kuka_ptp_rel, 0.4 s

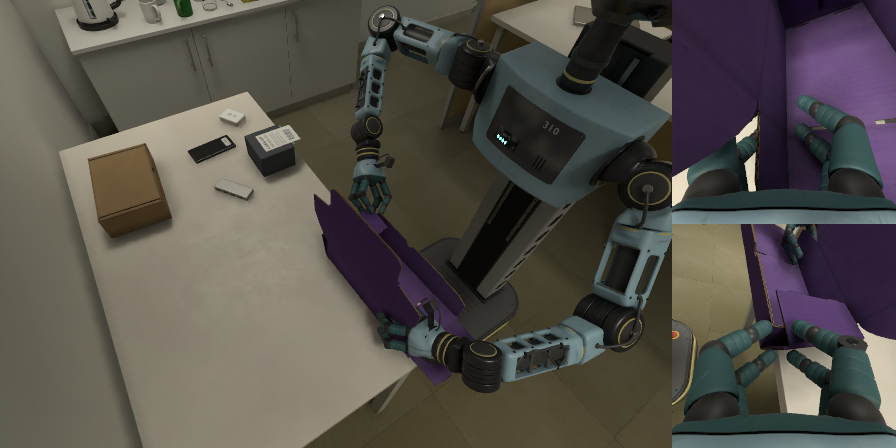R joints 93 83 -126 129 129 -11 -8, 408 -144 867, 41 76 -50, 87 -17 47, 18, tips 18 -19 128, 19 15 127, -19 11 126, -19 -16 128. L joints 26 31 -23 86 88 -69 4, 537 110 835, 21 -83 -52, -95 -4 -32, 26, tips 19 21 131, 19 -21 131, -19 -21 131, -19 21 131. Torso joints 639. Base. Camera 826 299 1618, -34 -49 -80, -84 54 3

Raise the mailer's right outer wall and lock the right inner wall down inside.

R: PTP_REL {A1 3.10, A2 -2.06, A3 -1.08, A4 -0.78, A5 -3.79, A6 -1.12, A7 4.53}
R: GRIP(59.6)
R: SET_thumb({thumb_x 0.0, thumb_y -17.1, thumb_z 2.5})
R: SET_index({index_x 0.0, index_y 19.4, index_z 3.6})
R: SET_middle({middle_x 0.0, middle_y 21.5, middle_z 3.3})
R: SET_ring({ring_x 0.0, ring_y -22.3, ring_z 3.1})
L: GRIP(10.9)
